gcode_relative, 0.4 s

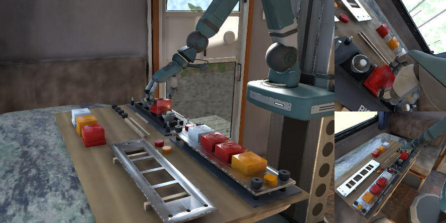R 518 -83 398, 8 -16 -98, 100 0 8, 51, tips 15 14 124, 23 79 125, 6 79 125. Base. Camera 941 862 681, -41 -86 -30, -90 43 0

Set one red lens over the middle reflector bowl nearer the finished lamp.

G91 G1 X-2.1 Y-2.4 Z-2.2 A0.0 B0.0 C0.0 S35.8
